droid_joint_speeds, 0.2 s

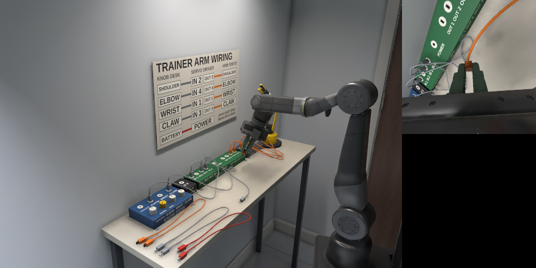R joints 22 14 81 16 68 44, 497 -186 929, 37 12 -92, -86 -32 -39, 11. Torso joints 220. Base. Camera 247 1079 1463, 32 -89 -34, -94 -33 -1

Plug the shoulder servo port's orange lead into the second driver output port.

[-0.08, -0.10, 0.12, -0.24, -0.32, -0.48, 1.00, 0.000, 0.000, 0.000, 0.00]
